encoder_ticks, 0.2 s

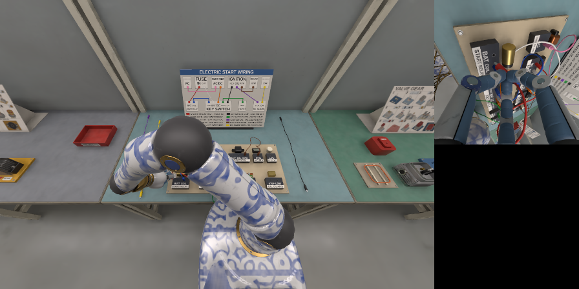R joints -63 36 16 107 -47 59 140, 284 374 122, 44 -25 -86, 74 -44 51, 0, tips 0 -9 147, 7 3 145, -7 4 144. Torso joints 577. Base. Head 0 55. Camera 12 152 770, 57 0 -82, 0 -100 0
1331,2460,2229,3264,1512,2716,3642,0,0,-9,147,7,3,145,-7,4,144,577,0,0,2048,2048,2674

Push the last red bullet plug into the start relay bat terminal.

1323,2479,2222,3264,1501,2701,3655,0,0,-6,147,-6,1,138,5,1,138,577,0,0,2048,2048,2674
